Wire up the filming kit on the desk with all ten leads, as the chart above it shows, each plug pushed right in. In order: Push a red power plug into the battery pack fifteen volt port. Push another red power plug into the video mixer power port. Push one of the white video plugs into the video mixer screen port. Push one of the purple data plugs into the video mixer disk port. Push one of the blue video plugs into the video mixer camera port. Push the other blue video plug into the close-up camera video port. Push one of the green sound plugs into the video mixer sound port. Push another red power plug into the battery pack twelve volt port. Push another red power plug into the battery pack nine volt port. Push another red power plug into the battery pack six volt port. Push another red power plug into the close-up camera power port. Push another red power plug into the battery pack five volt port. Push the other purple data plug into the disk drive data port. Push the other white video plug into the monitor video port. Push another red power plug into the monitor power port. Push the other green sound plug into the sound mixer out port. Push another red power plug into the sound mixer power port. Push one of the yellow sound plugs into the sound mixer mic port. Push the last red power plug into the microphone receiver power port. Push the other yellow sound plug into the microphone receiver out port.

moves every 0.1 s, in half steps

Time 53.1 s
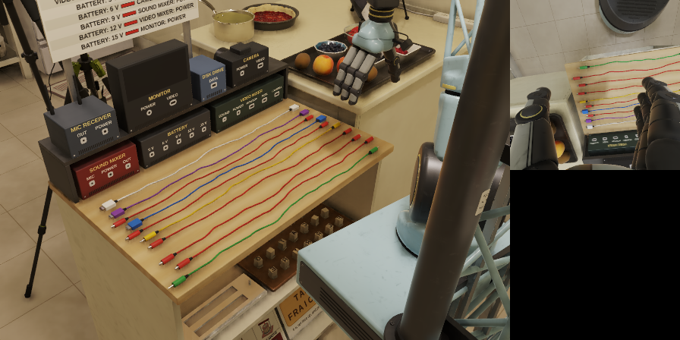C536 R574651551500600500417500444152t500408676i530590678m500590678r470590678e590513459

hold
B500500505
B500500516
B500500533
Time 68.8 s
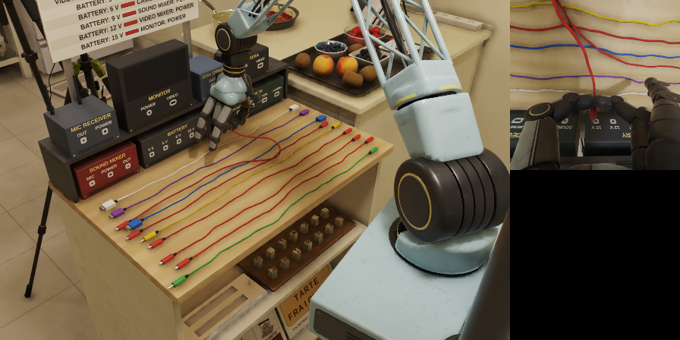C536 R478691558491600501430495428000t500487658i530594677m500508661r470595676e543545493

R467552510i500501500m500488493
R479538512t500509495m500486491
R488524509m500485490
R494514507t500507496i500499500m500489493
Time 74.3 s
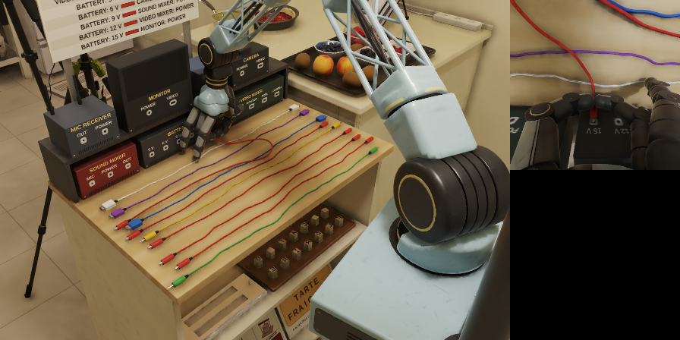C536 R466702567490599502431495428000t500487658i530594677m500508661r470594676e534559501

R498492501503498503500
R498490501503498503500
R498488501503498503500
R496488501503498503500i500501500m500490494r500501500
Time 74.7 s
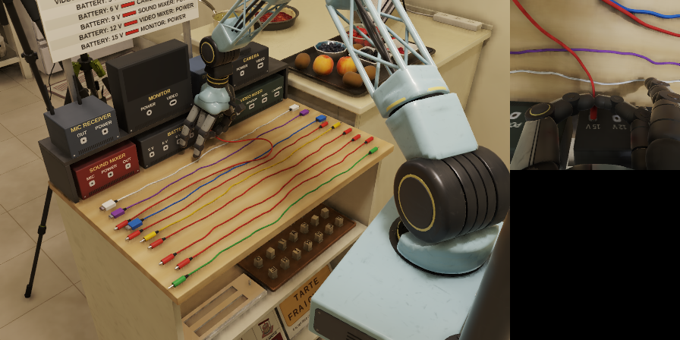C536 R466700567488599504432495427000t500487658i530594677m500508661r470594676e535557500

R496492501m500491495
Rt500506496m500490494
Rt500507496m500488493
Rt500508495m500487492
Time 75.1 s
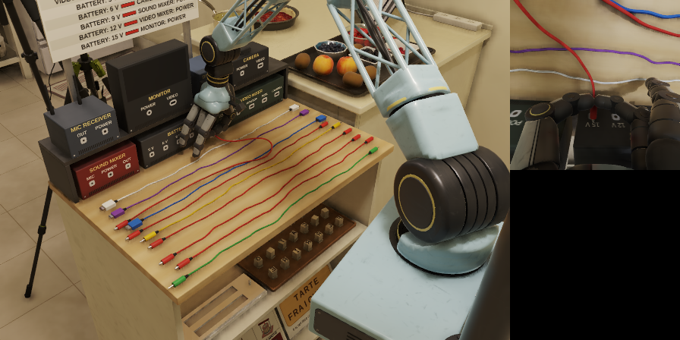C536 R466699567488599505432495427000t500487658i530595677m500508661r470595676e536556499

Rt500509495m500486491
R500498500t500510494m500484490
R505498496
R511500490
R520504480497502497500t500507496i500499500m500488493r500499500
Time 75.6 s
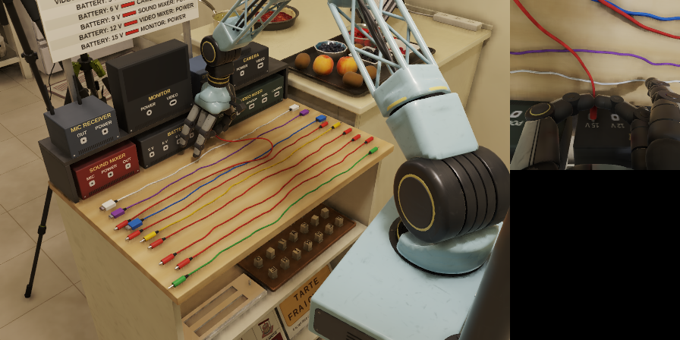C536 R467699566488599505432495426000t500487658i530595677m500508661r470595676e536555499

R525506474493504494500t500505497m500492495
R523506477493504494500
R518504480
R512502487
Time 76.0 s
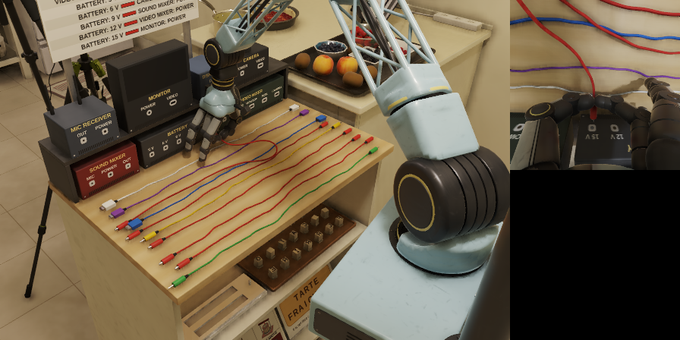C536 R472700561491600502431495428000t500487658i530594677m500508661r470594676e537553498

R506502493
hold
hold
hold
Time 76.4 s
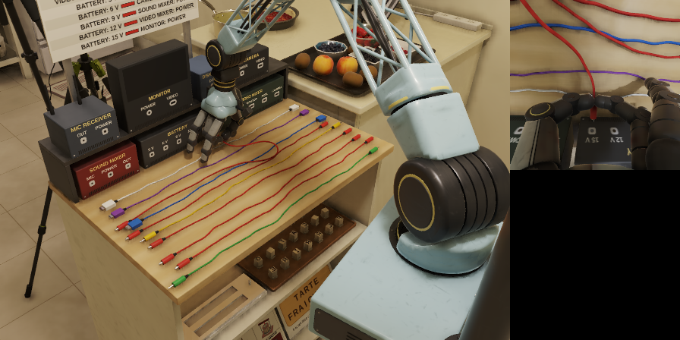C536 R472700560491600502431495428000t500487658i530594677m500508661r470594676e537553498

R494500507
R488502513
R483504519
R483504519
